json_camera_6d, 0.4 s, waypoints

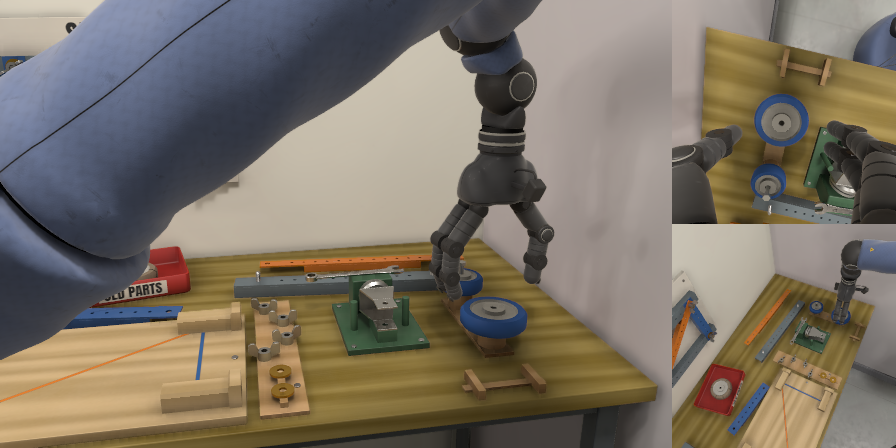R 220 73 831, 1 96 29, -96 10 -28, 110, tips 0 -67 177, 15 66 178, -15 66 178. Base. Camera 434, -2 -95 -30
{"arm": {"position": [0.220, 0.073, 0.831], "rotation": [0.294, 0.276, -0.915, -0.956, 0.095, -0.279], "gripper": 0.110, "thumb": [0.000, -0.067, 0.177], "index": [0.015, 0.066, 0.178], "middle": [-0.015, 0.066, 0.178]}, "base": [0.000, 0.000, 0.000]}

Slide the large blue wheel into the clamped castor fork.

{"arm": {"position": [0.225, 0.126, 0.845], "rotation": [0.297, 0.279, -0.913, -0.955, 0.099, -0.280], "gripper": 0.110, "thumb": [0.000, -0.067, 0.177], "index": [0.015, 0.066, 0.178], "middle": [-0.015, 0.066, 0.178]}, "base": [0.000, 0.000, 0.000]}
